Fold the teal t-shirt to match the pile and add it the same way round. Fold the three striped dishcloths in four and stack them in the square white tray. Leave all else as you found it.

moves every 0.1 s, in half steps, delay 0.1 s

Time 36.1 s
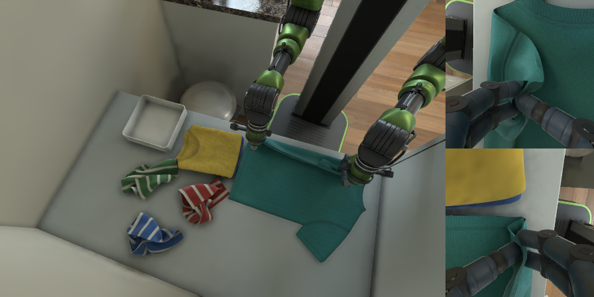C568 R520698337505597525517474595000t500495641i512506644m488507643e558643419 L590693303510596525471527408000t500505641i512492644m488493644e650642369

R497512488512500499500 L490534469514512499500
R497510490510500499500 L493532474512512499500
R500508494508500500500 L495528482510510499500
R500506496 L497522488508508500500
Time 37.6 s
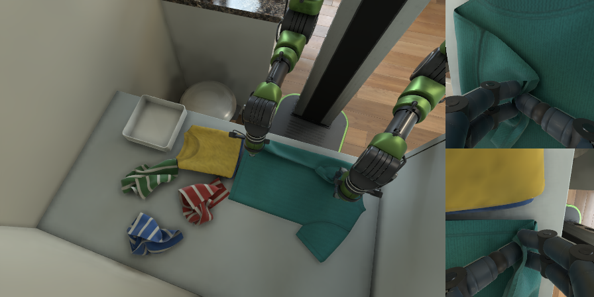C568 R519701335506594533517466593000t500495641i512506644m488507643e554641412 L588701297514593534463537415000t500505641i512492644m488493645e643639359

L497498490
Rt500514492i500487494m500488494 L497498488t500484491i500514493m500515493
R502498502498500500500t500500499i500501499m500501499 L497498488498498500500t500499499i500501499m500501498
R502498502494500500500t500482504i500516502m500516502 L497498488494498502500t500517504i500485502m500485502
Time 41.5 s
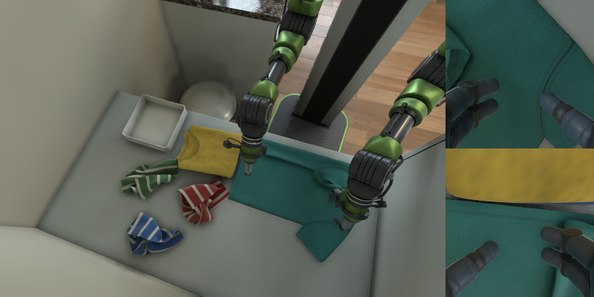C568 R513695315500600500514500599040t500471646i512528646m488528647e553641410 L580695273500600500494500400040t500529646i512472647m488472647e639637355

hold
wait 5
L505498510500502500500t500499500i500501500m500501500
L509498520500504500500
L514498535500508500500
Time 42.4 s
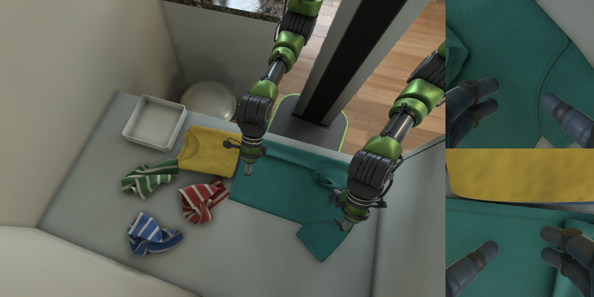C568 R513694314500600500514500599040t500471646i512528646m488528647e553641410 L579695272500600500494500400040t500529646i512472647m488472647e638637355

L517498547500512502500
L519498555500516500500
L519498555500518500500
L519498553500518500500
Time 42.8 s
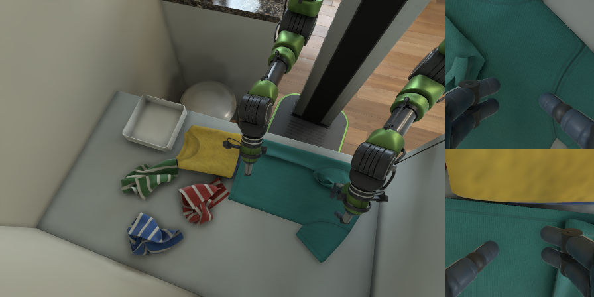C568 R513694314500600500514500599040t500471646i512528646m488528647e553641410 L582694278500600500488500401038t500528646i512473647m488472647e643639360

L517498549500518500500
L517498545500518500500
L516500541500518500500
L514504537500516500500
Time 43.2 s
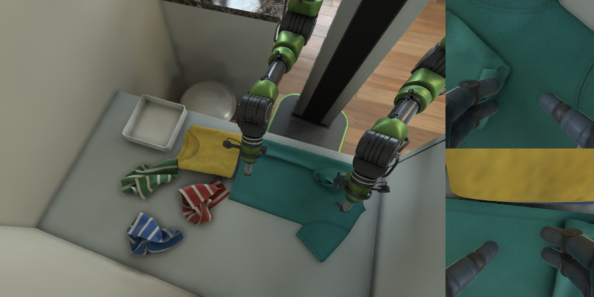C568 R513694314500600500514500599040t500471646i512528646m488528647e553641410 L584694286500600500479500402038t500528646i512473647m488472647e648641366

L514512535500514500500
L512526529500510500500
L511538525500508500500
L507540520
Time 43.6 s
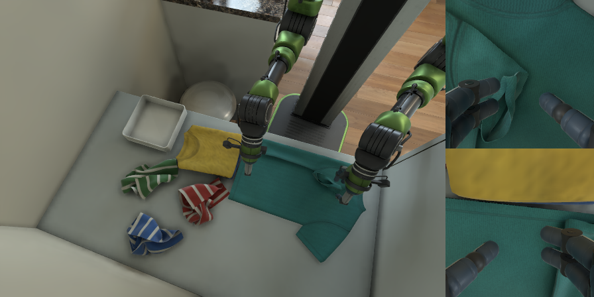C568 R513694314500600500514500599040t500471646i512528646m488528647e553641410 L586696291500600500471500404038t500528646i512473647m488472647e652642370

L507534516
L505522510500502502500
hold
hold
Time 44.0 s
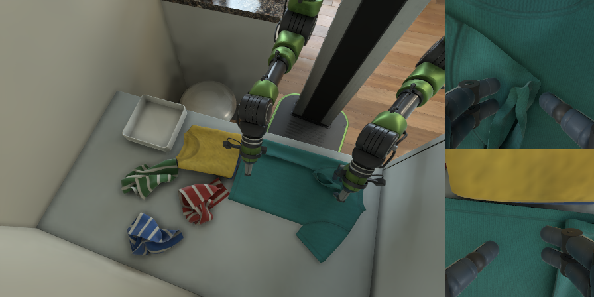C568 R513694314500600500514500599040t500471646i512528646m488528647e553641410 L587701294500600500469500405038t500528646i512473647m488472647e654642372

hold
hold
Lt500497500i500503500m500504500
Lt500494498i500504499m500505499
Lt500498500i500503500m500503500
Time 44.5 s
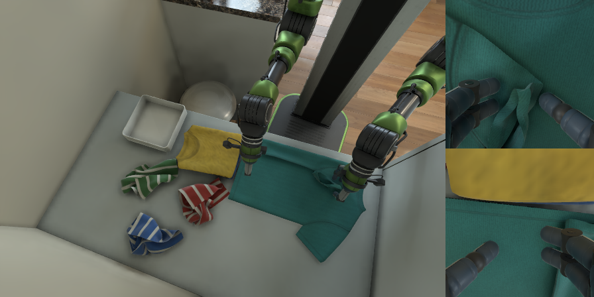C568 R513694314500600500514500599040t500471646i512528646m488528647e553641410 L587702294499600500469500405037t500527646i512473647m488473647e654642372

hold
Lt500498500i500503500m500503500
Lt500496499m500503499
Lt500488497i500508498m500509498
Lt500497499i500503499m500503499
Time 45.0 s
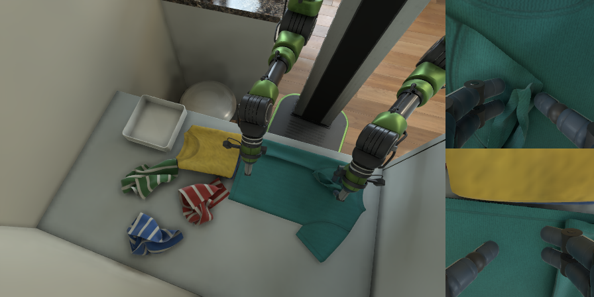C568 R513694314500600500514500599040t500471646i512528646m488528647e553641410 L587702294499600500469500405026t500522645i512478646m488479646e654642372

Lt500492497i500507498m500507498
Lt500501501i500500501m500500501
Lt500490497i500507498m500507498
Lt500483493i500514495m500514495
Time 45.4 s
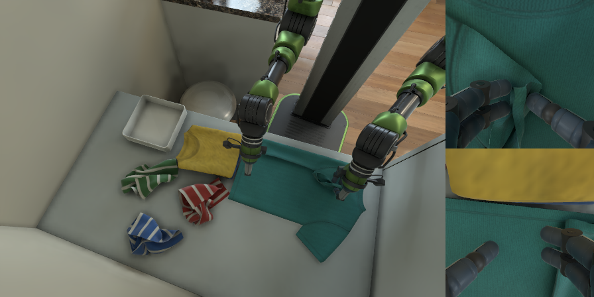C568 R513694314500600500514500599040t500471646i512528646m488528647e553641410 L587702294499600500469500405015t500516643i512483645m488484645e654642372

Lt500478489i500518493m500518493
Lt500483491i500515494m500515494
Li500514495m500513495
Lt500485492i500514494m500514494
Lt500484492i500515494m500514494
Lt500483491m500515493
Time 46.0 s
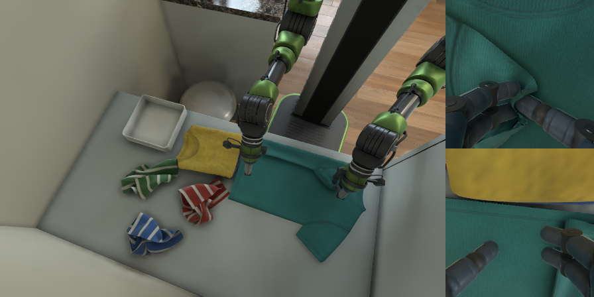C568 R513694314500600500514500599040t500471646i512528646m488528647e553641410 L587702294499600500469500405000t500505640i512492644m488492643e654642372

Li500515493
Lt500482490i500516493m500516493
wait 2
L500496500504500498500
L498494496508502498500i500517492m500517492
L495492490512502495500
L495490486516504495500t500481489
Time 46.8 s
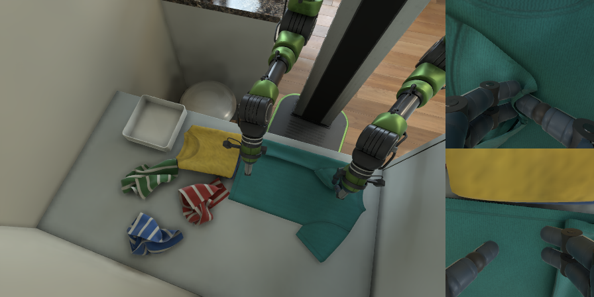C568 R513694314500600500514500599040t500471646i512528646m488528647e553641410 L587702294500600502468502405000t500505641i512492644m488493644e653642372

L493492484518504493500
L493492482520504493500
L491494480522504493500
L491496480522506493500
